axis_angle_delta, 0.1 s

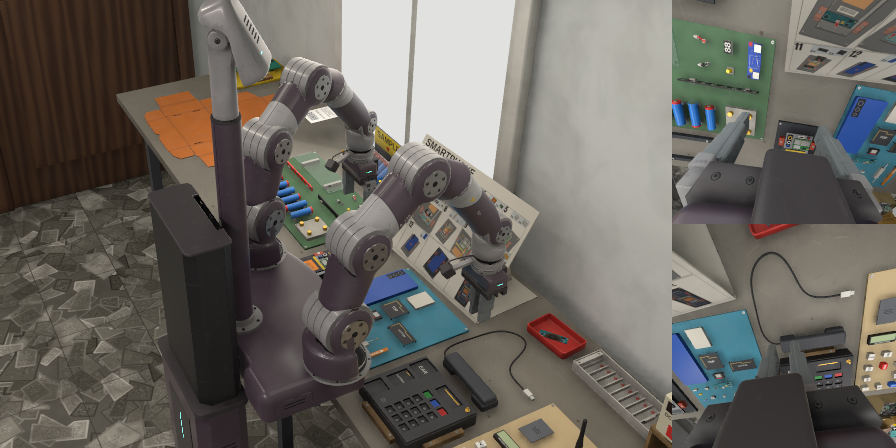R 427 -155 137, 0 0 -100, 1 -100 0, 19. L 409 345 135, 0 0 -100, 0 -100 0, 94. Base. Camera -503 -1258 1354, 38 72 -58, 89 -47 0

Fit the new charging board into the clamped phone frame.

right position: -0.2 0.2 0.1; rotation: -0.79 -0.60 0.15 0.1
left position: -0.2 0.2 0.0; rotation: -0.82 -0.57 0.07 0.2
base: -2.7 3.2 0.0
